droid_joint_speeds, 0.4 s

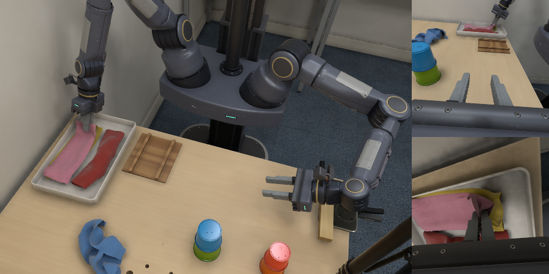R joints 3 30 -41 125 88 13 -25, 374 -394 41, 34 -4 -94, -93 13 -34, 3. L joints 73 77 79 86 -25 75 -91, 460 240 134, 0 -94 -34, -100 0 0, 36. Torso joints 446. Base. Camera 1049 193 988, -63 -16 -76, -31 95 6

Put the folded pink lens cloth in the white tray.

[0.03, 0.01, 0.02, 0.02, 0.12, 0.00, -0.14, 0.84, 0.00, 0.00, 0.00, 0.00, 0.00, 0.00, 0.00, 0.67, 0.000, 0.000, 0.000, 0.000]
